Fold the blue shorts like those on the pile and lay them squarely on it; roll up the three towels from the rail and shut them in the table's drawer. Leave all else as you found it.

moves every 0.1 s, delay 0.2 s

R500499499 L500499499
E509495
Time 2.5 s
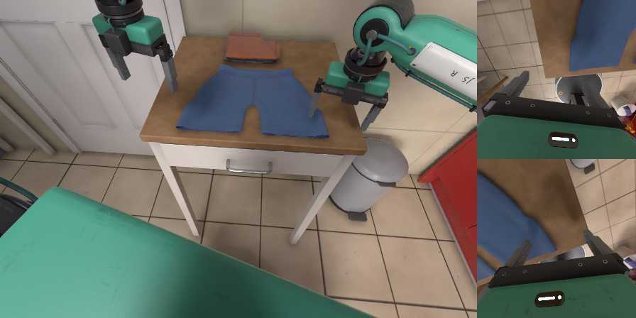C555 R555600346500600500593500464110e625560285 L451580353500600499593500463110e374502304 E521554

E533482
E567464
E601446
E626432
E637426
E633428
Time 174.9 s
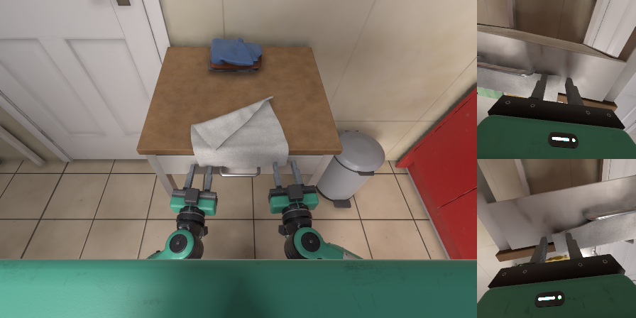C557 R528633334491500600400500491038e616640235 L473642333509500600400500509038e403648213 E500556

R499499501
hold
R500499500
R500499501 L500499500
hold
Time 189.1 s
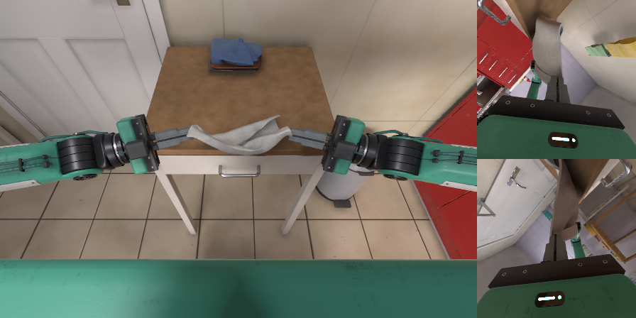C557 R525596328403499526485583447003e654566269 L474596327596500528485417553003e344566270 E500556

R500492500514494497500 L500492500514507502500
R500492500513494498500 L500492500514506502500
R500491501513494498500 L500492500514506502500
R500492501514494498500 L500492500514506502500
R500492500514494498500 L500492501514505502500
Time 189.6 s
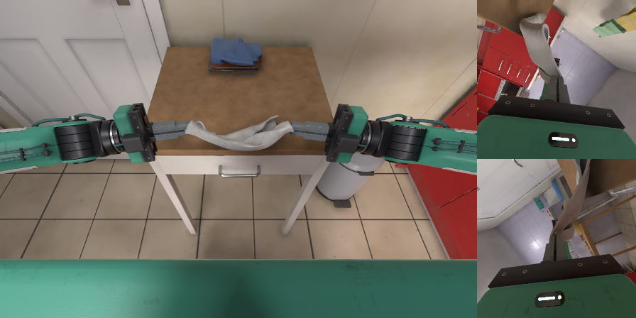C557 R525592328401500514496595470003e653561272 L474592328599500515495405531003e345561274 E500556

R500492500514495499500 L500492501514505501500
R500491501514496499500 L500492500514505501500
R500492500513496500500 L500493500512504500500
R500494500511496500500 L500493500511503500500
R500496500508497500500 L500495500508502500500
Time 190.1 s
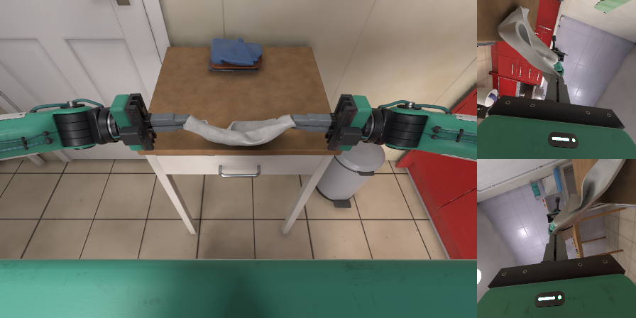C557 R525588329400500505500600491003e653560274 L474589328600500506500400509003e346559276 E500556

R500496500505499500500 L500497500505501500500
hold
hold
hold
L500499499
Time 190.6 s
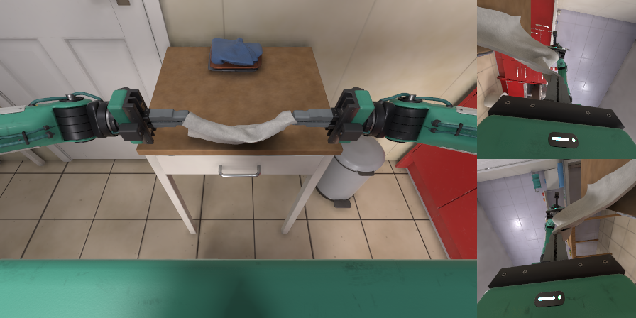C557 R525587329400500501500600504003e652560275 L474587329600500503500400497003e346559276 E500556

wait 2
L499499499
R501499499 L498499499
R503499499 L497499499
R503499499 L497499499
R503499499 L497499499
hold
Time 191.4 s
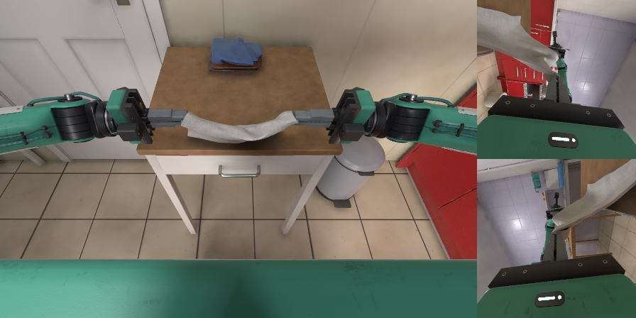C557 R526587329400500501500600504003e652559275 L473587329600500503500400497003e346559276 E500556

R503500499 L497499499
R503500499 L497499499
hold
hold
hold
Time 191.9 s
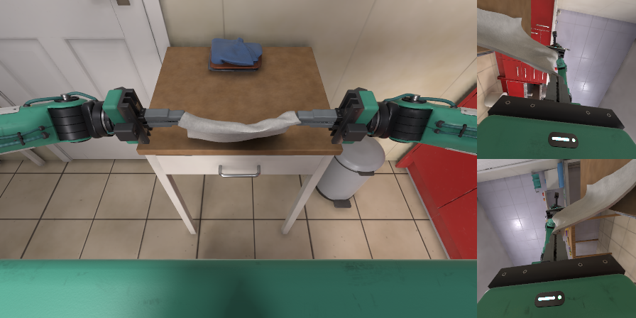C557 R527587329400500501500600504003e653559274 L472587329600500503500400497003e345559275 E500556

hold
R501499499 L499500499
hold
R502499499 L498499499
hold
R502499499 L498499499
hold
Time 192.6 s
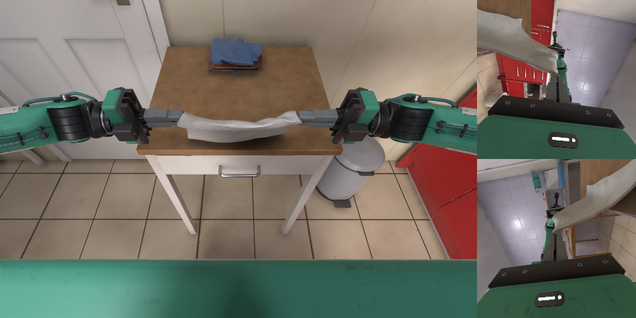C557 R528587329400500501500600504003e653559273 L471587329600500503500400497003e345559274 E500556

hold
hold
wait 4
R500498499502500500500 L500498499502500500500
R500496500503500499500 L500496500503501500500
R501493501506500499500 L499493500506501500500
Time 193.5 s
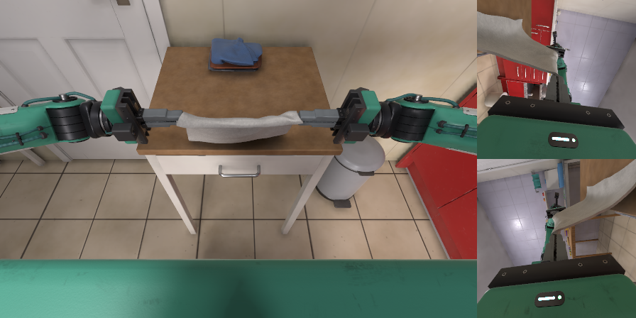C557 R528587329400500501500600504003e653559273 L471587329600500503500400497003e345559274 E500556

R501491501508499500500 L499491501508500500500
R500488501511499500500 L500489501511500500500
R500487502512500500500 L500487502512500500500
R500487502513500500500 L500487502513501500500
R500487502513499500500 L499487502513501500500
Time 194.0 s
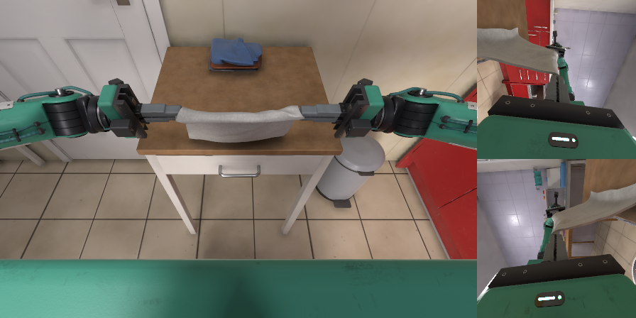C557 R528582330400500500500598518003e653558273 L471583330600499502500401483003e345558274 E500556

R500487503513499500500 L500488502513500500500
R501488503514500500500 L500488502513500500500
R501488503514500500500e499495503 L500488502514500500500
R501488502514500500500e499496503 L499488503514500500500e501496501
R500488503514500500500 L499488503515500500500
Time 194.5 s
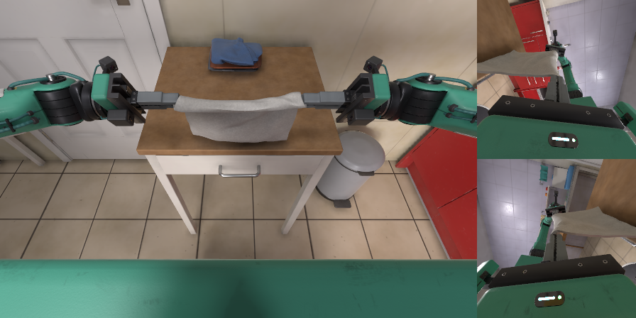C557 R528577332400500500500592538003e653558273 L471577331600499501500407463003e345557274 E500556

R500490503515500500500 L500488503515500500500
R500490503515500500500 L500490503515500500500
R500489503515500500500 L500490503515500500500
R501489503515500500500 L500490503515500500500
R501490503516500500500 L500490503515500500500
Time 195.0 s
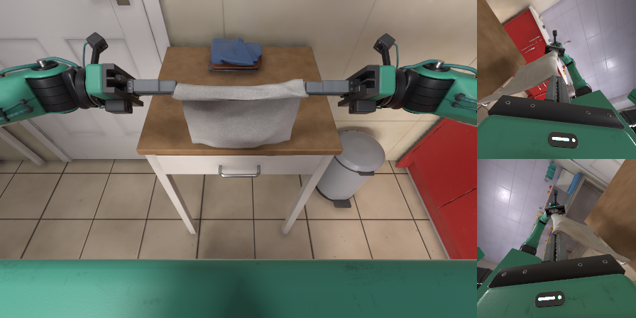C557 R528571334400500499500580561003e653557274 L471571333600500501500420440003e345556274 E500556

R500490503516500500500 L499490503516500500500
R500490503516500500500 L499490503517500500500
R500490504516500500500 L500490503517500500500
R501491504517500500500 L500491503517500500500
R501491504517500500500 L500491504517500500500
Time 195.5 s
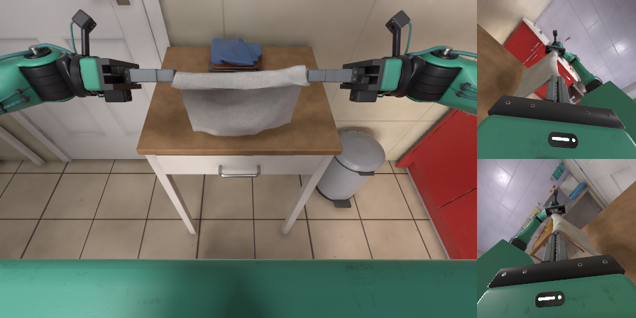C557 R528566336400500499499560580003e653557274 L471567336600500501500440420003e345556275 E500556

R500491504517500500500 L499491504517500500500
R500491504518500500500 L499491504517500499500
R500492504518500500500 L499492504518500499500
R500492504518500500500 L500491504518500500500
R500492504518500500500 L500492504518500500500
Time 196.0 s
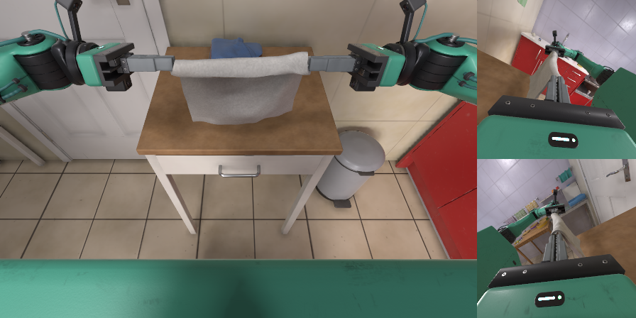C557 R528562339400500499499529596003e652558276 L470562339600499500500470404003e346558277 E500556

R501492504519501500500 L500492504519500500500
R501492504519501500500 L500493504519500500500
R500493504517500500500 L500493503517500500500
R500494503515500500500 L500494503515500500500
R500496502511500500500 L499496502510500500500
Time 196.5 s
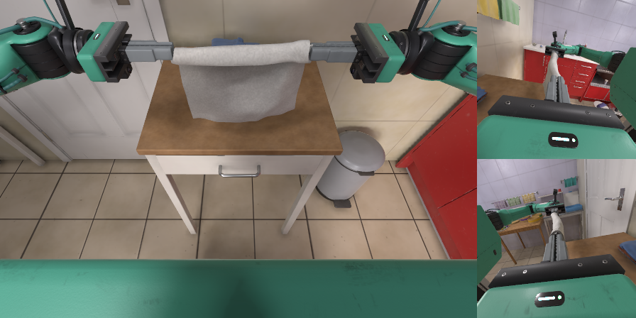C557 R528558342400500500500499600003e651559277 L471558341600500500500500400003e347559278 E500556

R500497501507500500500 L499497501506500500500
R500498500 L500498500504500500500
hold
hold
hold
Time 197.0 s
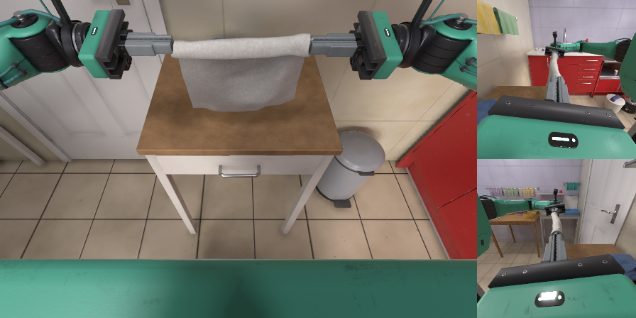C557 R528557343400500500500482598003e651560278 L471557342600500500500517401003e347559279 E500556

hold
hold
hold
hold
hold
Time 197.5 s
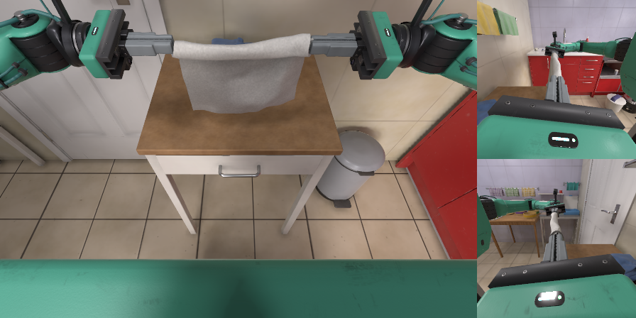C557 R528557343400500500500483598003e651560278 L471557342600500500500517402003e347559279 E500556

hold
hold
hold
hold
hold
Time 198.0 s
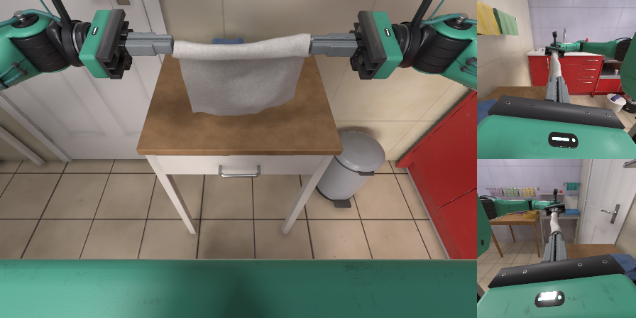C557 R528557343400500500500483598003e651560278 L471557342600500500500517402003e347559279 E500556

hold
hold
hold
hold
hold
